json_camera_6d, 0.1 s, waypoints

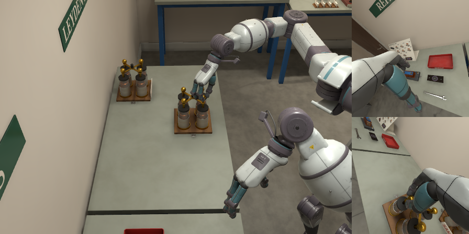R 134 -99 1718, 1 76 65, -78 41 -47, 15, tips 22 40 152, 30 74 153, 5 77 154. L 203 224 1031, 2 76 65, 79 -41 46, 119, tips 22 14 152, 30 -130 154, 6 -130 154. Base. Camera 1243, -1 -76 -65
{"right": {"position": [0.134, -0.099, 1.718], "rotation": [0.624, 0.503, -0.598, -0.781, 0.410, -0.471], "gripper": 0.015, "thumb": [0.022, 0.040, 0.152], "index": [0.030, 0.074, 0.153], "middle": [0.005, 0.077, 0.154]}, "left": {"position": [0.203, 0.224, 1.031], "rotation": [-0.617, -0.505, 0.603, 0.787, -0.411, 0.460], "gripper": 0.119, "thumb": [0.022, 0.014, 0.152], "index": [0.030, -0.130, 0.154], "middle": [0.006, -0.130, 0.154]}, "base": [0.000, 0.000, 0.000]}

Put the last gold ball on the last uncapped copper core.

{"right": {"position": [0.134, -0.097, 1.719], "rotation": [0.631, 0.498, -0.595, -0.776, 0.414, -0.476], "gripper": 0.001, "thumb": [0.022, 0.051, 0.149], "index": [0.030, 0.069, 0.152], "middle": [0.006, 0.070, 0.151]}, "left": {"position": [0.203, 0.224, 1.030], "rotation": [-0.617, -0.506, 0.603, 0.787, -0.409, 0.463], "gripper": 0.119, "thumb": [0.022, 0.014, 0.152], "index": [0.030, -0.130, 0.154], "middle": [0.006, -0.130, 0.154]}, "base": [0.000, 0.001, 0.001]}
